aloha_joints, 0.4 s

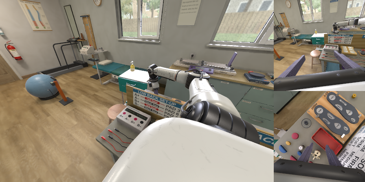R joints 15 83 -19 68 -106 92 128, 306 -699 107, -19 -12 -97, -54 84 0, 55. L joints 19 28 0 132 -95 81 -19, 404 69 321, 30 -89 -35, -94 -34 6, 128. Torso joints 388. Base. Head -58 34. Camera 119 -75 596, 44 -70 -56, -85 -53 0
[0.325, 0.492, -0.002, 2.312, -1.656, 1.410, -0.332, 1.00, 0.261, 1.442, -0.328, 1.184, -1.843, 1.605, 2.227, 0.43, 0.388, 0.000, 0.000, 0.000, -1.013, 0.594]

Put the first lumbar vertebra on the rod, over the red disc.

[0.324, 0.492, -0.001, 2.313, -1.656, 1.410, -0.332, 1.00, 0.256, 1.445, -0.327, 1.185, -1.838, 1.601, 2.227, 0.43, 0.388, 0.012, 0.000, 0.005, -1.011, 0.595]
